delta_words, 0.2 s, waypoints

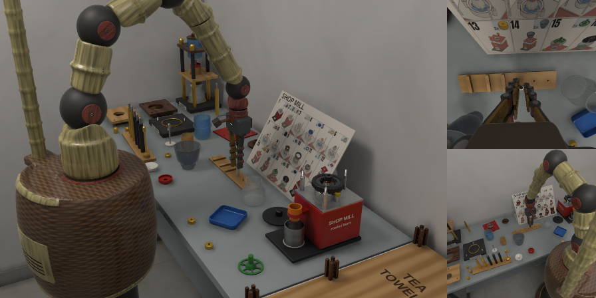R 37 842 1657, 0 100 0, 44 0 -90, 12. Camera 907, -1 43 90, 100 2 0

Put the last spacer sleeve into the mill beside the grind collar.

R right 10 up 40 near 10 tipaway 0 close 3
